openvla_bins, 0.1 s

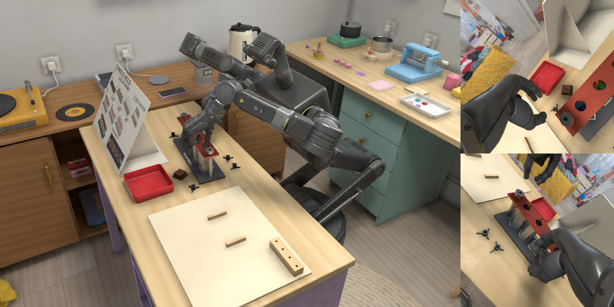R -57 -114 1498, 0 82 57, -70 41 -59, 30, tips 15 24 125, 24 70 126, 6 70 126, -10 40 67, -21 39 60. L -108 -25 1284, 0 82 57, 99 -8 10, 31, tips 15 -24 124, 24 -70 126, 6 -70 126, -10 -40 66, -21 -39 60. Base. Camera 878, 0 -82 -57

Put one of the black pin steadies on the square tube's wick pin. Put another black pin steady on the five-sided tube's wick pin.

135 142 125 127 117 121 80 128 128 128 128 128 128 128 128 128 128 128 128 128 128 128 125 143 134 128 146 142 84 128 128 128 128 128 128 128 128 128 128 128 128 128 128 128 128 128 128
